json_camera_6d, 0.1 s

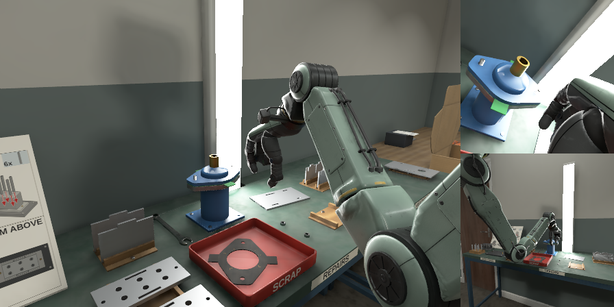R 78 54 720, -2 95 32, -44 -30 85, 39, tips 20 15 143, 20 94 140, 8 53 90, -13 48 80. Base. Camera 396, 0 -96 -28
{"arm": {"position": [0.078, 0.054, 0.720], "rotation": [-0.899, 0.120, -0.421, -0.437, -0.297, 0.849], "gripper": 0.039, "thumb": [0.020, 0.015, 0.143], "index": [0.020, 0.094, 0.140], "middle": [0.008, 0.053, 0.090], "ring": [-0.013, 0.048, 0.080]}, "base": [0.000, 0.000, 0.000]}

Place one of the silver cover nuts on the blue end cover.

{"arm": {"position": [0.112, 0.088, 0.716], "rotation": [-0.931, 0.100, -0.352, -0.365, -0.305, 0.879], "gripper": 0.029, "thumb": [0.021, 0.022, 0.130], "index": [0.022, 0.086, 0.131], "middle": [0.008, 0.053, 0.090], "ring": [-0.013, 0.048, 0.079]}, "base": [0.000, 0.000, 0.000]}
